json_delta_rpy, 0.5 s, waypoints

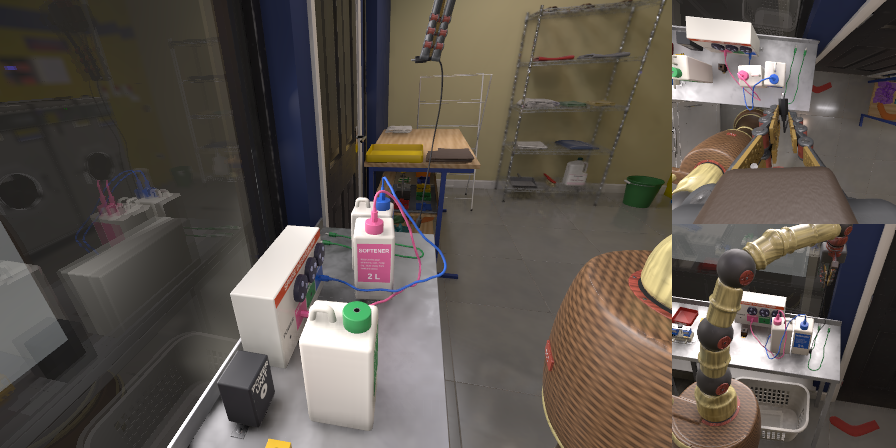R 523 -280 570, 18 5 -98, 31 -95 1, 14. Camera 383 574 539, 39 -81 -44, -91 -41 -5

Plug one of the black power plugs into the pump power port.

{"arm": {"position": {"x": -79.1, "y": 166.7, "z": 34.3}, "rotation": {"roll": -0.2, "pitch": 0.0, "yaw": -6.0}, "grip": 0.00}}
